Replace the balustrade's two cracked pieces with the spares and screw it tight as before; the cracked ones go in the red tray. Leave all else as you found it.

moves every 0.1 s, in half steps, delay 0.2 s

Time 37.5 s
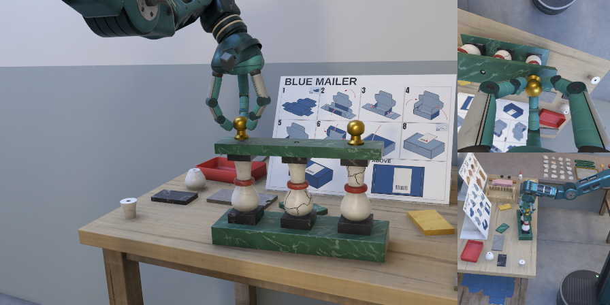C515 R501549487500600500431500572028t500477651i520512651m481511652e462492439

hold
R501500499500500500500t500501500
hold
Rt500501502i498499501m499501501
Rm498501501
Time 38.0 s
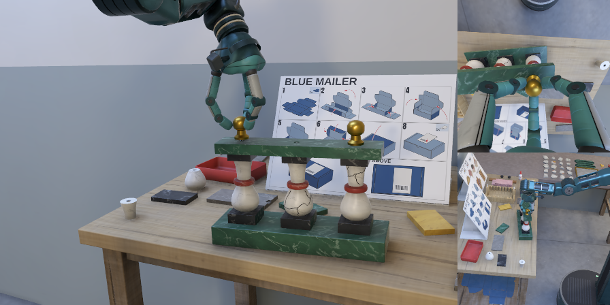C515 R501549487500600500443500582029t500477651i520512651m481511652e463487441

R500500500500484500500t500498501i500500501m500500501
R500500500500448500500t500501499i496498498m505497498
R500500500500420500500t500503498i494497497m507496497
R500500500500400500500t500505498i492496496m508495496
R500500500501388499500t500505498i491495496m509495496
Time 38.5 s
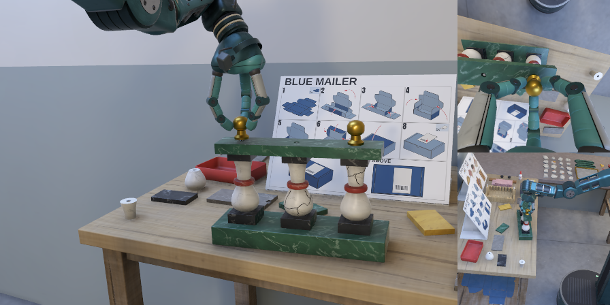C515 R501549487500600500424500565027t500477652i520511652m482511652e462493439

R500498497501384499500t500506497i490494495m509495495
R501498499501384499500t500508497i488493494m510494495
R501498499501382499500t500509496i487493493m512493493
R503498500501384499500t500508497i489493494m511494494
R503498500501422499500t500503499i495497498m505497498
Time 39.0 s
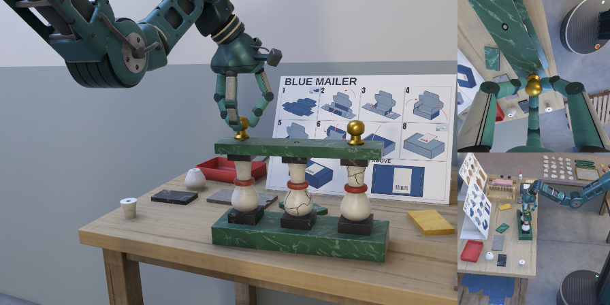C515 R501549487499600499403499477025t500478651i519511652m483510651e457511426

R503498500503474500500t500499500i501500500m499500500
R503500500501534501500t500498500i501501500
R503502500500586503500t500498500i502501500m499501500
R501502501499612501500t500497500i502501500m499501500
R500500503499616501500t500498500i502501500
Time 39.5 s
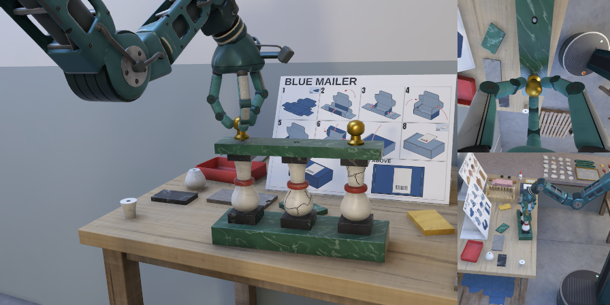C515 R501549486500600500417500444028t500477651i520511652m481511652e458515421

R499500501499618501500t500499500i502501500m499501499
R500500500497618500500t500499500i502501500m497502500
R500498500499606499500t500498501i502501501
R500498500499594499500i502501501m497502501
R500498500499580501500t500501501i498499501m501499501
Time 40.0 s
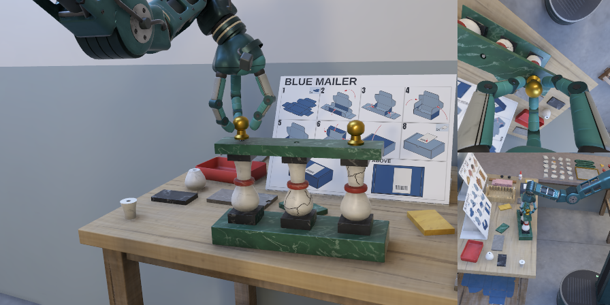C515 R501549487499600500412499548034t500474651i522513652m479512651e459502434

R500498500500548500500t500504501i496498500m503498501
R501500499500518500500i495497500
Rt500501499i498499499m502499499
R500498500500490500500t500505498i493496497m507496497
R500500500500458500500t500510496i487493494m512493494
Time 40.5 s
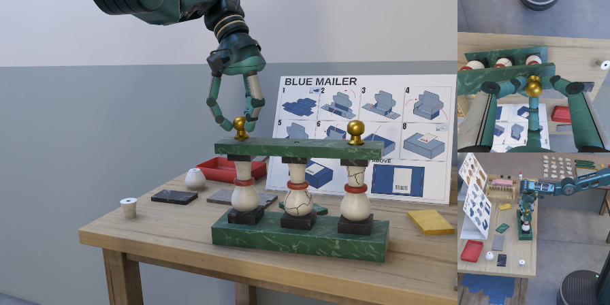C515 R501549487500600500444500583030t500477653i520512653m480512653e463487441

R500500500500426500500t500513495i483490492m516491493
R500500500500404500500t500508497i488493495m509495496
R500498500501390499500t500508497i487493494m511494495
R499498499501384499500t500510496i485492493m512493494
R500498500501384499500t500511495i484491491m514492493
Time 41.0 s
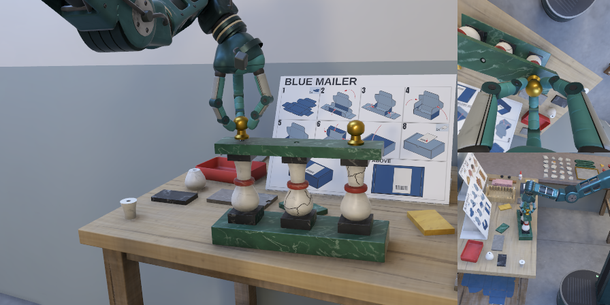C515 R501549487499600500407499538025t500479652i518511652m483510651e459500435

R500498500501382499500
R501498499501382499500
R501496499501408499500i484491492
R503494500501456499500
hold
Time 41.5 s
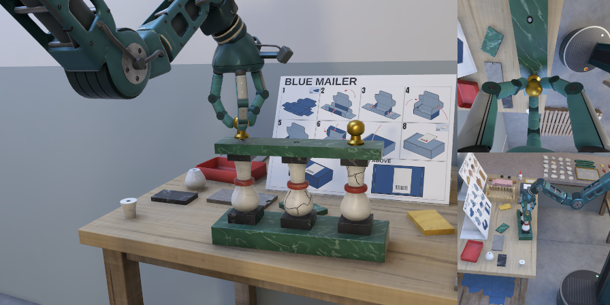C515 R501549487500600500423500436024t500479651i518510652m483510651e458514422

hold
R500478500t500513494i481489490m517491491
R499458501t500518491i475486485m523487486
R486454505499502499500t500519490i475485484m523487485
R467466508497504497500t500513494i481489490m517491491
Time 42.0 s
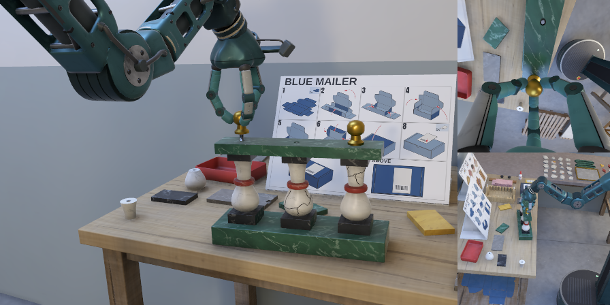C515 R501545487500600500431501428024t500479651i518510652m483510651e459515421

R437498520497506494500t500515493i479488488m518490489
R411534527496506490500t500517492i477487486m521488488
R398564531493504487500t500519490i474485483m523487485
R399582532492500488500
R408596530493498493500
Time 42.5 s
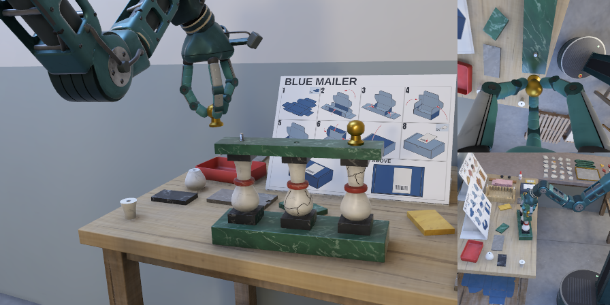C515 R486545492506600498428503431023t500480651i518510652m483510651e451515424

R420606525496496498500
R438616516501496504500
R454622509508496509500
R469616504511496512500
R479602500509496513500
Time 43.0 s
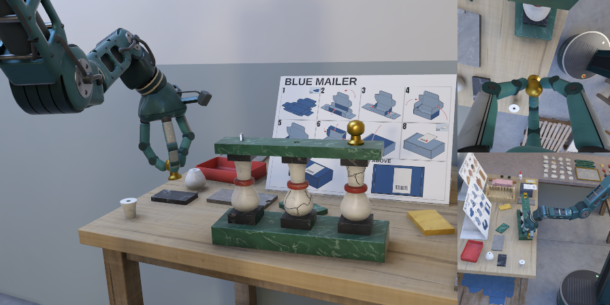C515 R464574498510599495430503429023t500480651i518510652m483510651e438518424

R490578501508498509500
R499556501
R501540501503500503500
R501532499t500514494i480488489m518490490
R500518500t500505498i493496497m506497497
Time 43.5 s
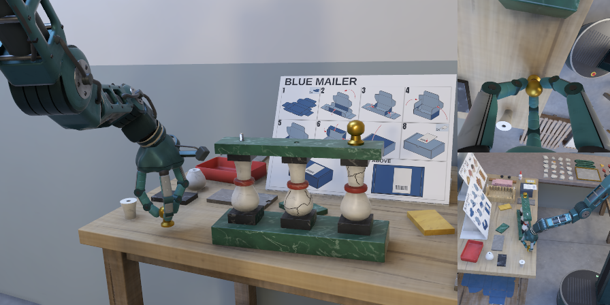C515 R460597499503600500432502427023t500480651i518510652m483510651e438519423

Rt500499500i501500500m499500500
Rt500499500
Rt500498500i501501500m499501500
Ri502501500m498501500
Rt500495500i505503500m495503500
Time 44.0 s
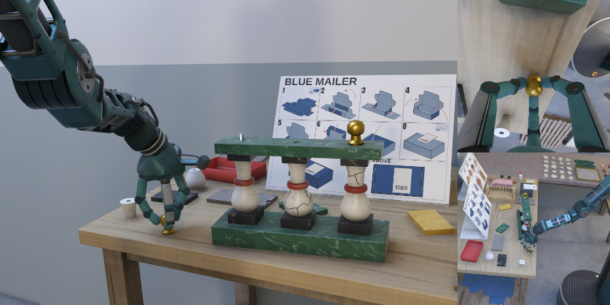C515 R460600499502600501432502427027t500478652i520511652m482511651e438517425

Rt500494500i505503500m494503501
R501500499
hold
hold
Rm499501500
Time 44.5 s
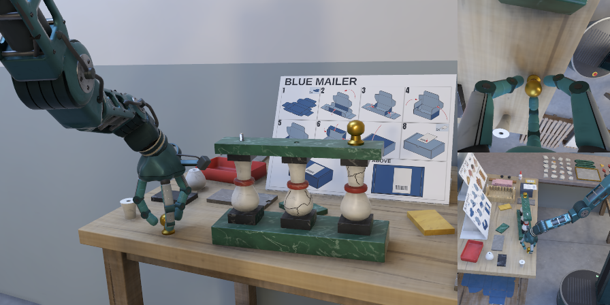C515 R460600499502600501432502427040t500471652i525514652m476514652e438517425

Rt500500501
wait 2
R500492500t500498500i502501500m498501500
R500484500
R499470499
R499454499
R498436486499504496500
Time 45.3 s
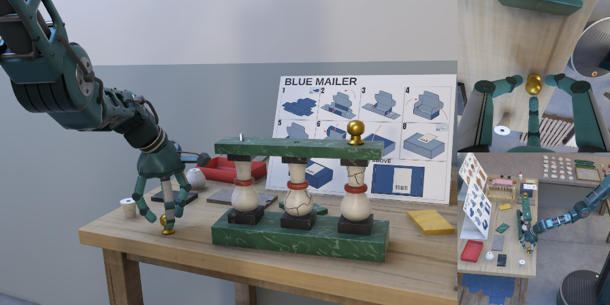C515 R460598499502600501432502427045t500469653i527515652m473515652e438518424

R500424467499510493500
R502424434498522489500
R507432404496532484500
R519448388495538486500
R535460381498540491500
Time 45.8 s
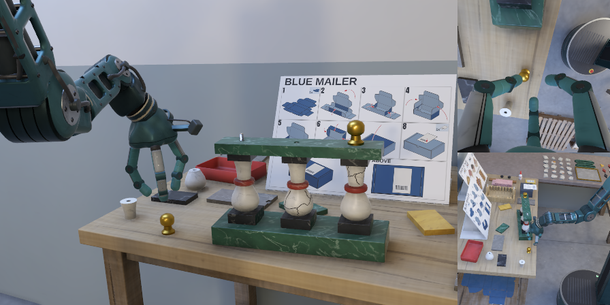C515 R460579488508600500424507435046t500469653i527516652m473516652e435526413

R551472380499540496500
R559480381500540497500
R560482382500538500500
R559482381500538500500
R559482381501540499500
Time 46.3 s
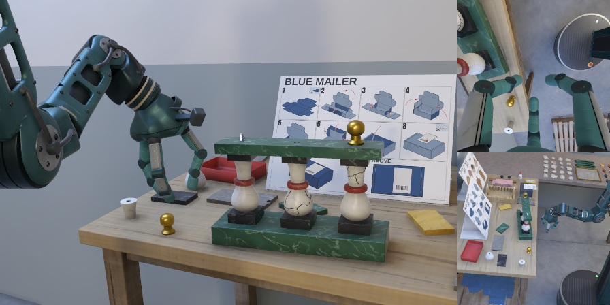C515 R472570457513599497406511467046t500469653i527516652m473516652e434534393

R561482380501540499500
R561482380500540500500
R560482382499538499500
R560482382500540497500
R562482381500540497500
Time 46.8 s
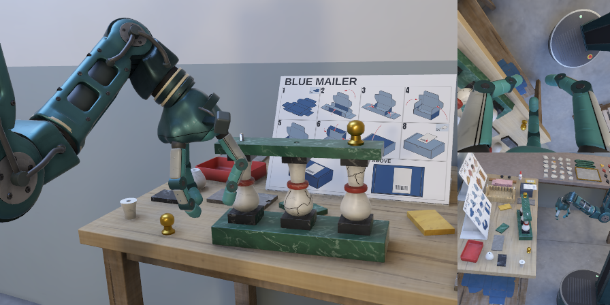C515 R487565424511599495401511502046t500469653i527516652m473516652e433537377

R561482380500540497500
R561482380500538497500
R562482381499538499500
R562482381499540499500
R561482380499540496500
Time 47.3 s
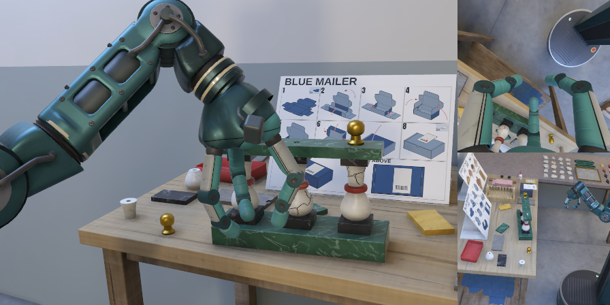C515 R501560396510599494407511534046t500469653i527516652m473516652e432537372

R561482380499540496500
R561480380499542499500
R561478380499544499500
R559474381500548497500
R556472384503552497500
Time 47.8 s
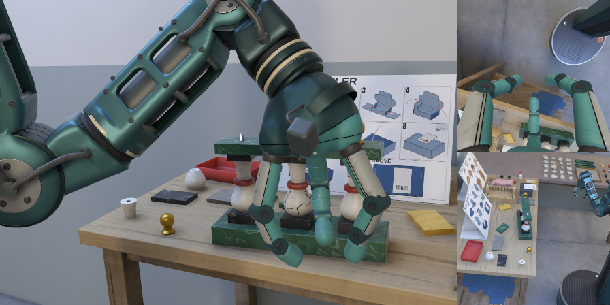C515 R519555361507599492428511569046t500469653i527516652m473516652e445536373

R553468389504556499500
R550466395504560499500
R548462396506566497500
R544458400507568499500
R542456404506570500500
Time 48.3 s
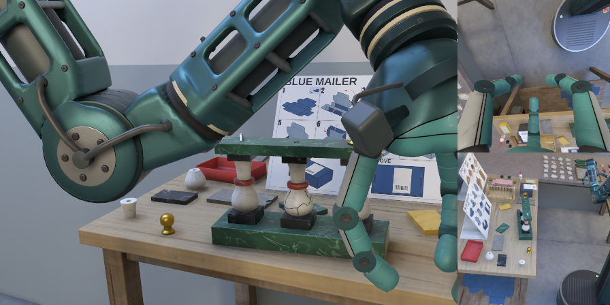C515 R533547331505600493472508596046t500469653i527516652m473516652e469528364

R542458407507572502500
R538460414507568502500
R533462424504560502500
R522472444503544503500
R513482467501526501500
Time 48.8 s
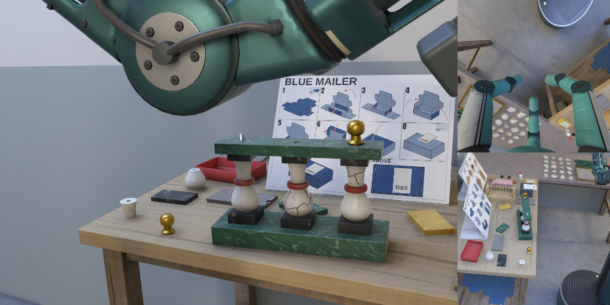C515 R544535306501600499535501594046t500469653i527516652m473516652e492506347

R505492487500512500500
hold
hold
hold
B500500501
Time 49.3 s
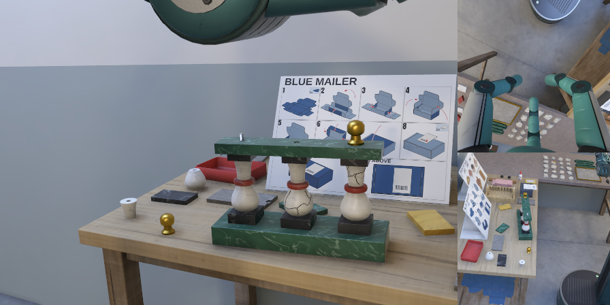C515 R547532300500600500551500586046t500469653i527516652m473516652e498494341

B500500510
B501500526
R500500503 B502500543
B502500555
R501500507 B502500563
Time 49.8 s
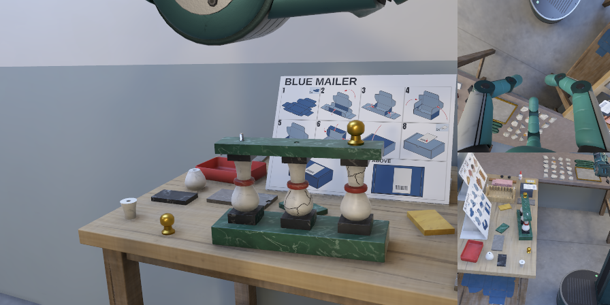C515 R549532306500600500547500588046t500469653i527516652m473516652e499494343

B502500564
B502500558
B502500547
B501500532
R501500497 B501500515
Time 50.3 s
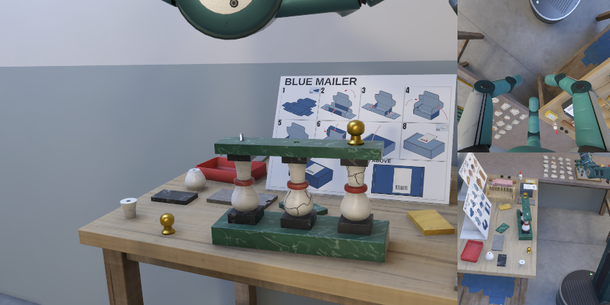C515 R557532339500600500526500597046t500469653i527516652m473516652e499494363

R500500496 B506500509
B516500518
B529501534
B541502548
R501500519 B550502558
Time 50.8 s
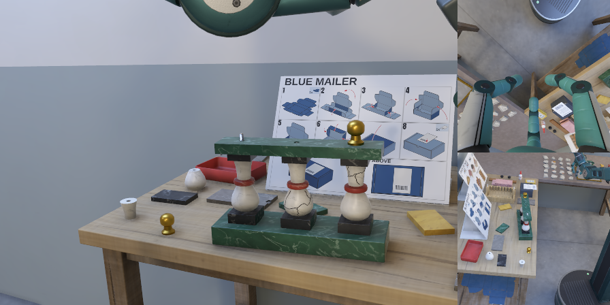C515 R559532352500600500518500598046t500469653i527516652m473516652e499494372

R499500517 B556503565
B559504571
B560504572
B557504567
B552503561
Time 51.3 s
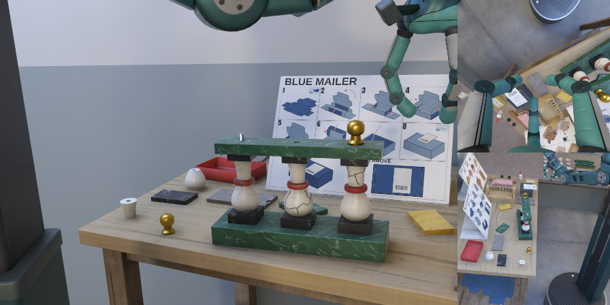C515 R560533417500600500494500600046t500469653i527516652m473516652e498494417

B544502552
B534502540
B522501527
R503498488 B510501511
R503498484
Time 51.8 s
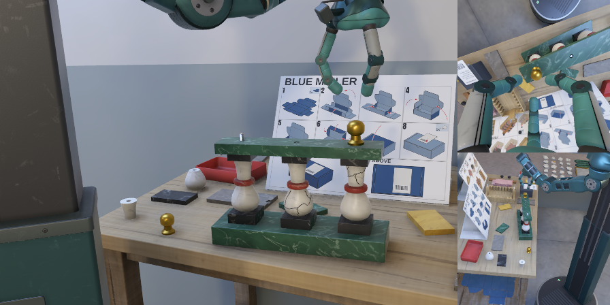C515 R549532468500600499474501597046t500469653i527516652m473516652e487494458

hold
hold
hold
R497500508
hold
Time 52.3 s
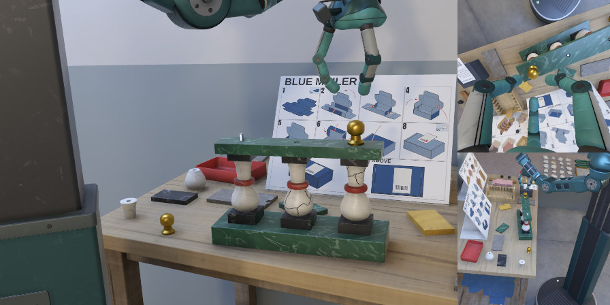C515 R549532467500600500474500596046t500469653i527516652m473516652e486494461

hold
hold
E499500
E485500
E459500
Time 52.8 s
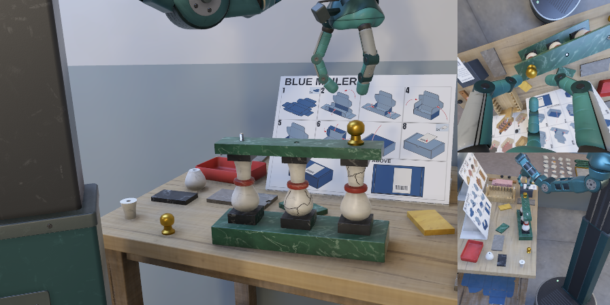C515 R548532469500600500473500596046t500469653i527516652m473516652e486494462

E425500
E394500
E371500
E362500
E367500
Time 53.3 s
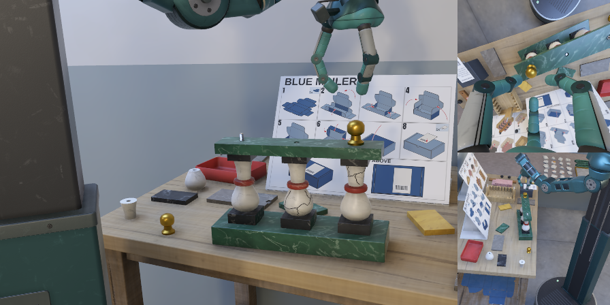C515 R548532469500600500473500596046t500469653i527516652m473516652e486494462

E386500
E416500
hold
hold
hold
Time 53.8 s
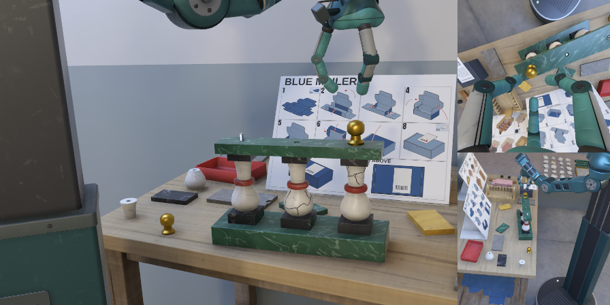C515 R548532469500600500473500596046t500469653i527516652m473516652e486494462

hold
hold
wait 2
R501512498500510500500
R502526497500524500500
R505544496502542501500
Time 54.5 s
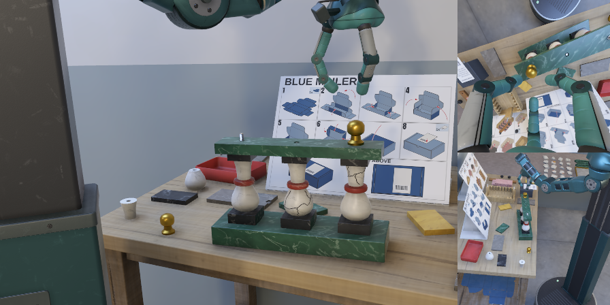C515 R548532469500600500473500596046t500469653i527516652m473516652e486494462

R507556498502552501500t500503500i498499500m502499500
R505556496500540500500t500505498i494497498m506497498
R501548498500522500500t500515494i482490492m518490492
R500536500500510500500t500504500i497498500m503498500
R500526500501506498500i500500502m500500502
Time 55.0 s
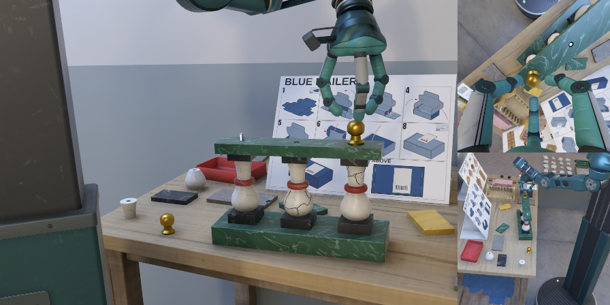C515 R550544468500600500507500600041t500471652i525515652m475515652e490487461

R498516499i504502503
R500508500500496500500t500502499i496498499m503498499
R502500501500470500500t500506498i492496497m508495497
R500500500500444500500t500506498i492495497m508495497
R498500499498430499500t500506498i492495497m507496497
